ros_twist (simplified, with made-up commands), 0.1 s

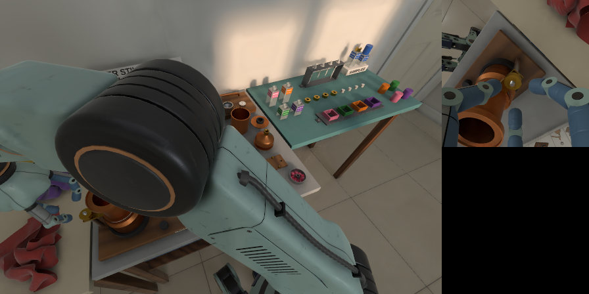R 377 386 190, -6 -11 -99, 100 4 -6, 39, tips 0 -27 147, 24 13 147, -24 13 146. Base. Camera 43 170 627, 53 -33 -78, -52 -85 0

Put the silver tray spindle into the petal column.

twist: {linear: {x: -0.001, y: -0.026, z: 0.095}, angular: {x: 0.00, y: 0.00, z: 0.09}}
gripper: {position: 0.030}
thumb: {thumb_x: 0.000, thumb_y: 0.020, thumb_z: 0.000}
index: {index_x: -0.010, index_y: -0.005, index_z: 0.000}
middle: {middle_x: 0.020, middle_y: -0.009, middle_z: 0.000}
cmd_vel: {linear: {x: 0.000, y: 0.000}, angular: {z: 0.00}}
